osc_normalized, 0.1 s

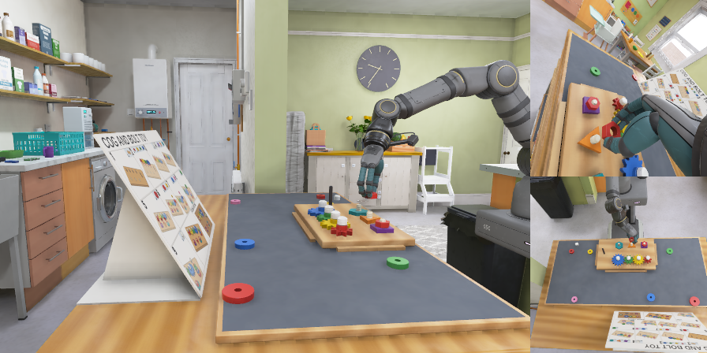R 577 69 106, 0 0 -100, 69 72 0, 23, tips 12 21 104, 17 56 105, 3 57 105. Base. Camera 913 880 265, -10 -98 -14, -100 10 1

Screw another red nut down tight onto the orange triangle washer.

[0.000, -0.011, -0.045, 0.000, 0.000, 0.000, 0.80, 0.000, 0.000, 0.000, 0.000, 0.000, 0.000, 0.000, 0.000, 0.000, 0.000, 0.000, 0.000]
